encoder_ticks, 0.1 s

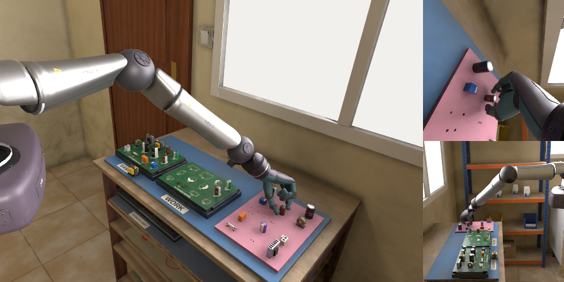R joints -28 91 -46 58 24 9 0, 753 -27 844, 4 -52 -86, 100 8 0, 17, tips 16 25 124, 16 70 126, 6 43 74, -10 40 66, -21 39 59. Torso joints 831. Camera 215 -527 1407, 43 78 -45, 89 -46 6
1734,3084,1523,2708,2318,2146,2051,17,16,25,124,16,70,126,6,43,74,-10,40,66,-21,39,59,831

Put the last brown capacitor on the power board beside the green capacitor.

1734,3084,1523,2709,2318,2146,2050,10,15,29,125,15,64,126,6,43,74,-10,40,66,-22,39,59,831
